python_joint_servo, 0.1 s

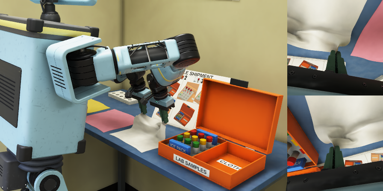R joints 111 27 -126 104 -105 54 -98, 481 -141 96, 27 1 -96, -1 100 1, 2. L joints 80 13 -85 89 56 -87 76, 487 12 95, 27 1 -96, -1 100 1, 3. Torso joints 511. Base. Camera -541 -1171 636, 63 73 -28, 76 -65 2
right.servo_j([1.931, 0.477, -2.194, 1.810, -1.833, 0.948, -1.709])
right.gripper.move(0.002)
left.servo_j([1.391, 0.232, -1.482, 1.556, 0.969, -1.514, 1.330])
left.gripper.move(0.003)
torso.move(0.511)
base.move(0.000, 0.000, 0.000)

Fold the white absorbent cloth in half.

right.servo_j([1.956, 0.499, -2.207, 1.927, -1.949, 0.974, -1.574])
left.servo_j([1.388, 0.255, -1.497, 1.672, 0.915, -1.552, 1.415])
left.gripper.move(0.004)
